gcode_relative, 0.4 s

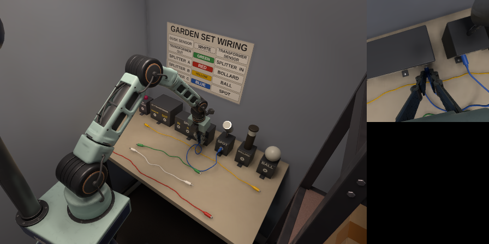R 622 -181 59, 27 -5 -96, -21 -98 -1, 12. Base. Camera -257 -420 857, 74 29 -60, 40 -91 6

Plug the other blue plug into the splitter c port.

G91 G1 X8.2 Y-1.9 Z1.9 A-0.3 B-0.6 C0.0 S0.0
